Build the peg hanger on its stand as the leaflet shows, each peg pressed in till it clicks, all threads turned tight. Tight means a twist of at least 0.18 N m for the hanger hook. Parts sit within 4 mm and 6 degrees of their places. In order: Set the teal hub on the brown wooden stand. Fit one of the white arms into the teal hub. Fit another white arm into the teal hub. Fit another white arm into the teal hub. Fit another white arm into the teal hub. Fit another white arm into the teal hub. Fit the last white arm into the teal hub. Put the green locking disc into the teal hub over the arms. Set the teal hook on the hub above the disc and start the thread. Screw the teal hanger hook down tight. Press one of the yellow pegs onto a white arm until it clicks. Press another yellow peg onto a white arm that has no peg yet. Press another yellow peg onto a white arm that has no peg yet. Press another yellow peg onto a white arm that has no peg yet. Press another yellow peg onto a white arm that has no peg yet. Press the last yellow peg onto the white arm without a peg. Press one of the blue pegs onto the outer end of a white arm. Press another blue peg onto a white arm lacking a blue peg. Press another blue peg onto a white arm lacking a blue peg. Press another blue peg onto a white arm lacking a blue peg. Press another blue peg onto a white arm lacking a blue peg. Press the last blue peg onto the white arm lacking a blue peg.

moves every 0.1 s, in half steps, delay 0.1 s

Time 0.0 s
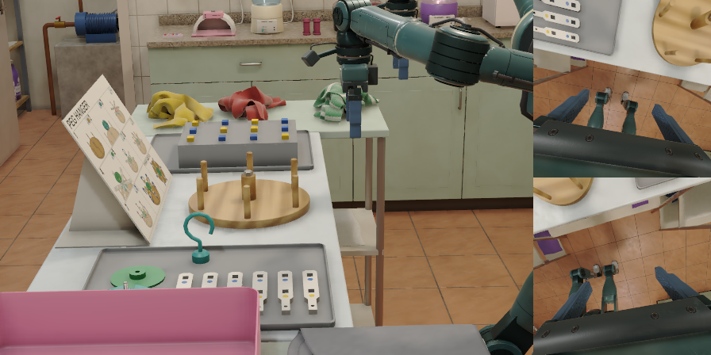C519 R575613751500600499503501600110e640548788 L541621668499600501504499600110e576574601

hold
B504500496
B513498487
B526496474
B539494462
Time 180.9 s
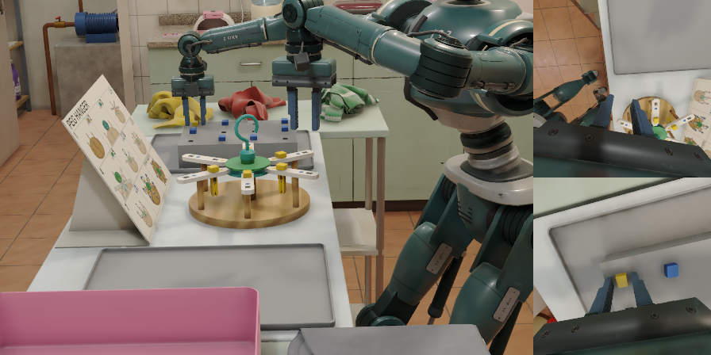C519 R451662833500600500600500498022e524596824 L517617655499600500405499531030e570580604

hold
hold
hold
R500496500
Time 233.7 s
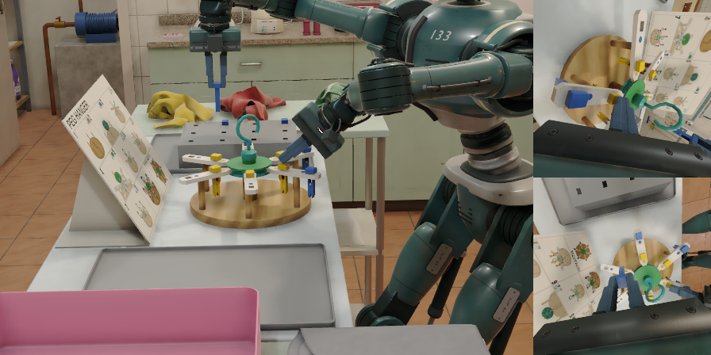C519 R474614734500600501600500501017e510575797 L506649708426564520438423517000e550592625

R535464376
R536468373498498501500
R537474372
R535494376
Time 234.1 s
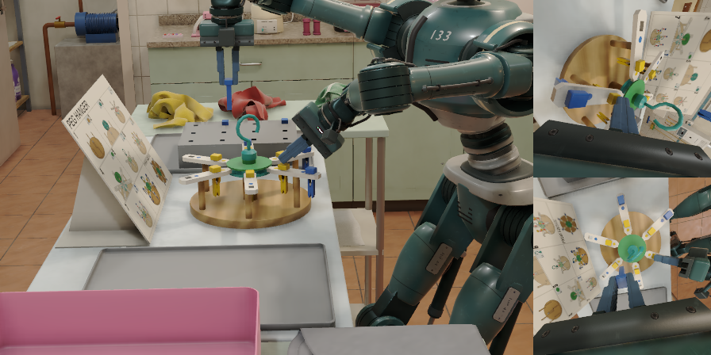C519 R482607707500600501600500502017e507569775 L506648708426564520438423517000e550592625

R535516383
R528540404498498501500
R520558429
R512572451
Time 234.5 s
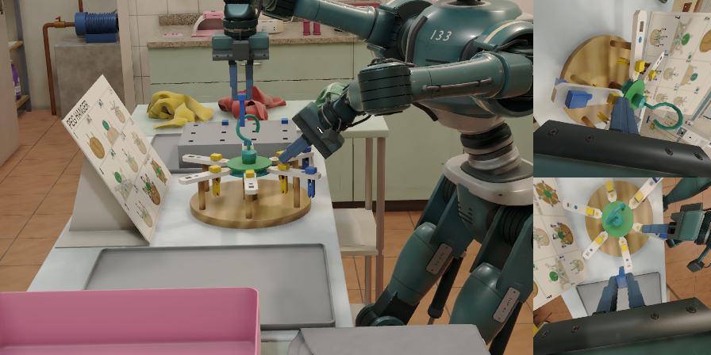C519 R488614685500600501600500502017e507572757 L506648708426564520438423517000e551592625

R509582464
R505586478
R504582488
R501564495e496524500
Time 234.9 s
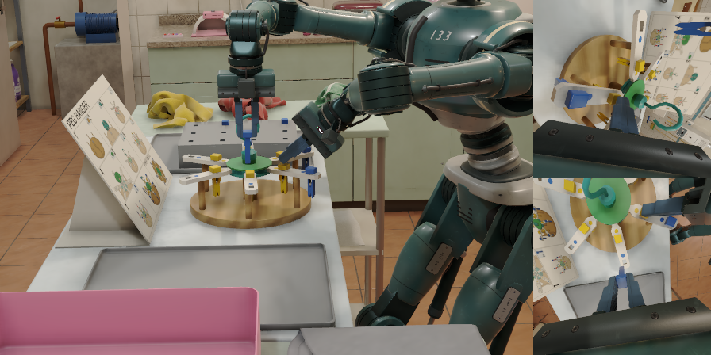C519 R490632680500600500600500502017e506580753 L506648708426564520438423517000e551592625

R502542499
R500520500
hold
R500500500
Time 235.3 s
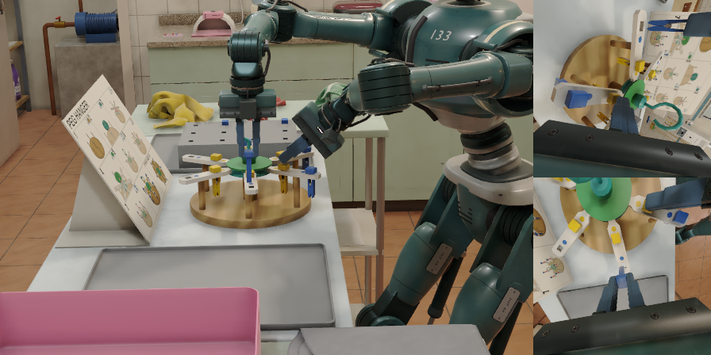C519 R490637680500600500600500502017e505582753 L506648708426564520438423517000e551592625

hold
R500500500500498500500
R503504501501496497500
R504510500502496496500
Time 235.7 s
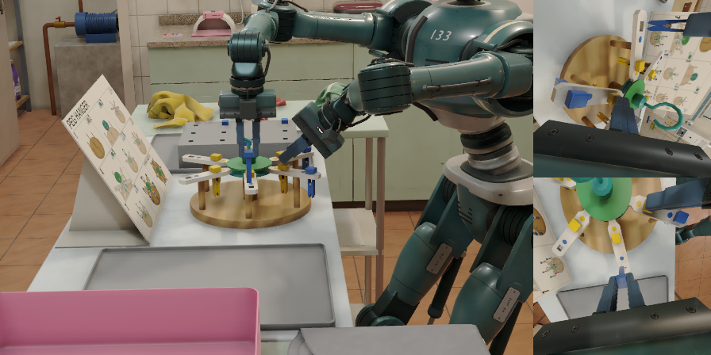C519 R490638680500600500600500503017e505582753 L506648708426564520438423517000e551592625

R504514500502496496500
R503516498
R502514499
R500512500
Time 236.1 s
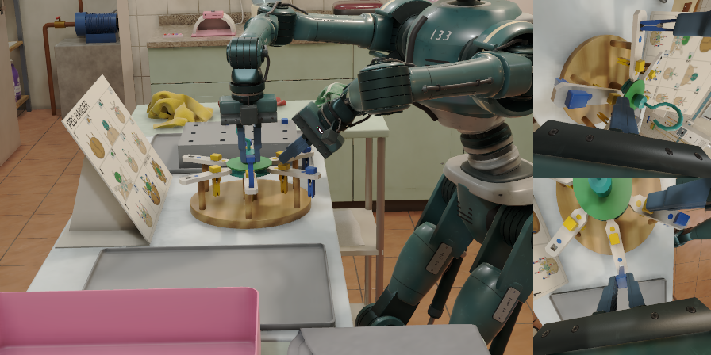C519 R491641679502600501600498505017e505584752 L506648708426564520438423517000e551592625

hold
hold
hold
R499512498 L500504500
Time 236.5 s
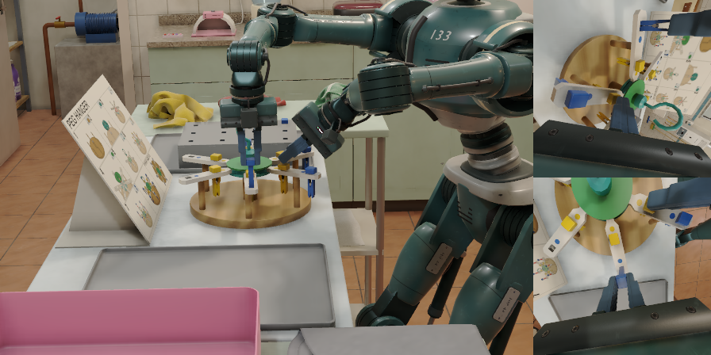C519 R491642680502600501600498505017e505585752 L506648708426564520438423517000e551592625

R497526499500502500500 L500508500
R496544498500504500500 L500508500
R495552499500506500500
R496550498
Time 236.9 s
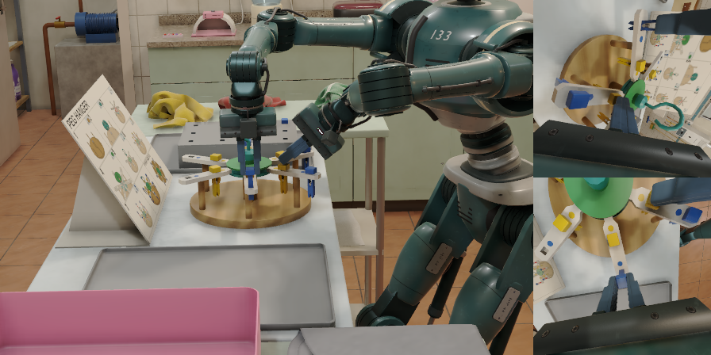C519 R490650679502600502600498502017e505589751 L506649708426564520439423517000e550593625

R499538498
R499530498
R499528498
R499530498
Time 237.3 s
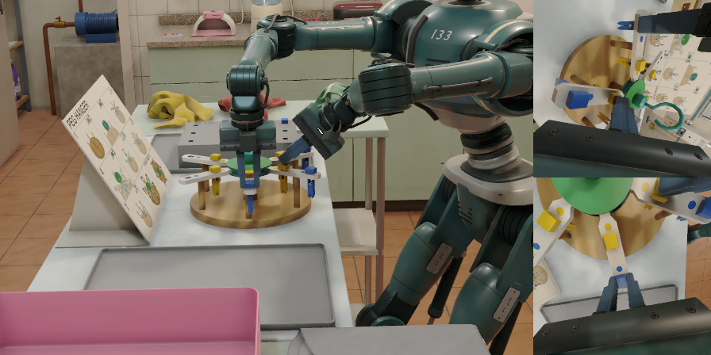C519 R490654679502600502600498502017e505591751 L506649708425564520439423517000e550593625

R499526498 L498506501501500497500
R499520498 L498502501
R499514498 L498496501
R499508498
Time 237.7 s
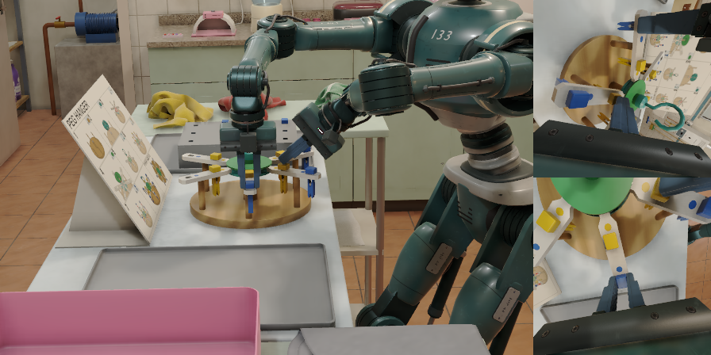C519 R490654679502600502600498502017e505591751 L506649709426564520438423517000e550593625

R499502498 L499496498
R499498498 L499498498
R499496498
R499492498
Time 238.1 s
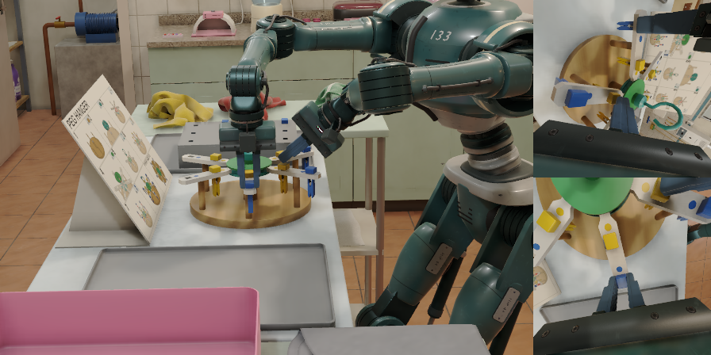C519 R490654680502600501600498501017e505591751 L506648708426564520438424517000e551592625

R499490498
hold
R501492497
hold
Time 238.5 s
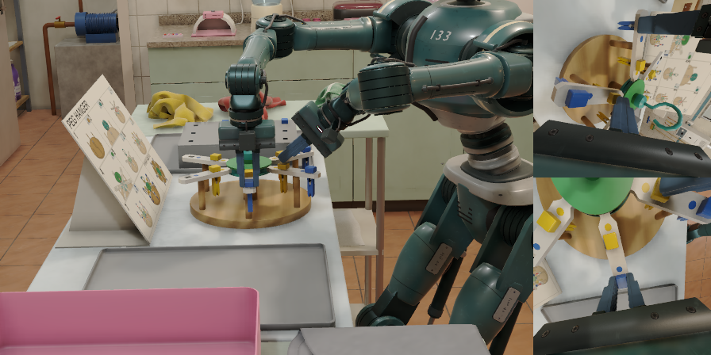C519 R490653680502600501600498501017e505591752 L506648708426564520438424517000e551592625

hold
R501498497
R501502497503498501515
R501502497
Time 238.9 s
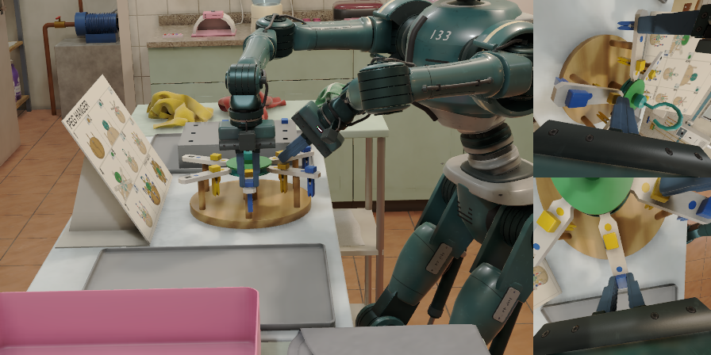C519 R490654679502600501600498501017e505591751 L506648708426564520438423517000e551592625

hold
hold
R498498501
R500484500
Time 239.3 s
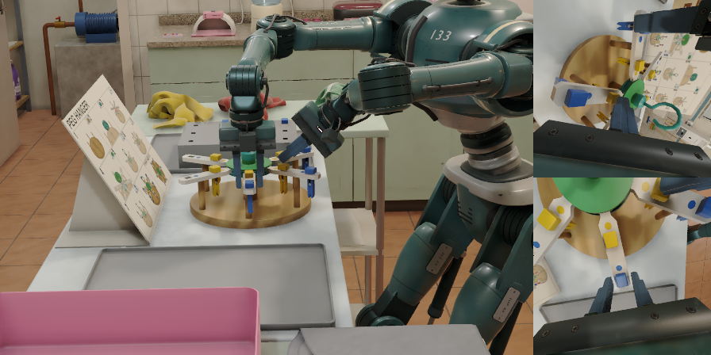C519 R490653679502600502600498502032e505591751 L506648708426564520438423517000e551592625

R500466500
R500438504
R501412509500502500500
R503398517
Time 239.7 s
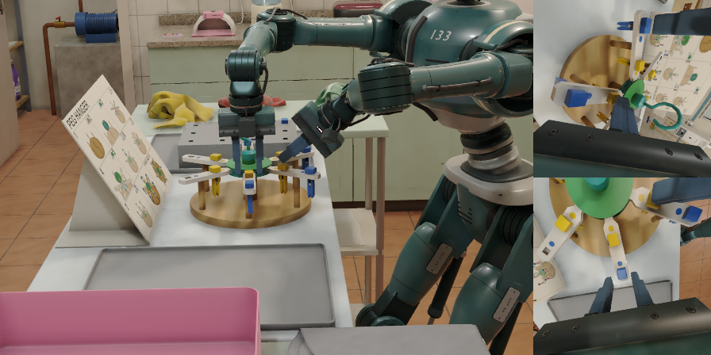C519 R490641680502600502600498502032e505584752 L506648708426564520438423517000e551592625

R505398527
R506406548
R508418568
R513440595
